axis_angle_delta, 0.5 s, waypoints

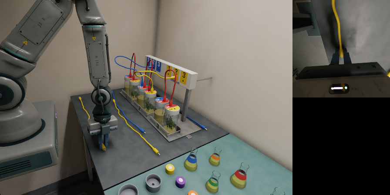R 333 -68 14, -6 -10 -99, 100 6 -7, 12. Base. Camera 231 -598 495, 44 79 -43, 89 -46 6

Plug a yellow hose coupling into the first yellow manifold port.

position: 0.9 1.8 7.0; rotation: 0.27 0.08 0.96 7.0; gripper: 0.0
base: 0.0 0.0 0.0
